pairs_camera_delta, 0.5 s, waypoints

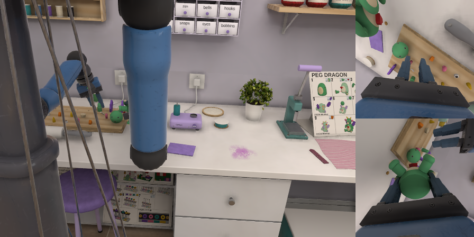R -184 -39 1266, -48 6 88, -54 -81 -24, 71. L -350 -56 1315, 23 79 57, -92 36 -13, 26. Base. Camera 626, 4 -91 -42

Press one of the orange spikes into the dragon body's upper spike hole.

R: position x=+0 y=+2 z=-4 rotation rx=+20.1 ry=-2.1 rz=-38.5 grip=-10 | L: position x=-22 y=+12 z=+8 rotation rx=+0.6 ry=+3.3 rz=+11.7 | base forward=+0 left=+0 turn_left=+0.0
